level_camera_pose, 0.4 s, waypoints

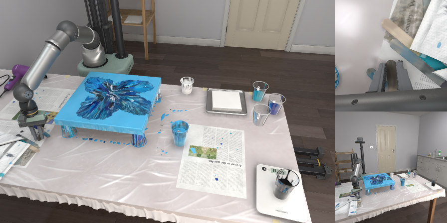R -612 868 852, 5 98 -20, -97 0 -23, 18. Base. Camera 883, -1 65 76, 100 1 0
R347717463505598480403500477018 B500500500

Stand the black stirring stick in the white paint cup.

R346708465507596474403500475016
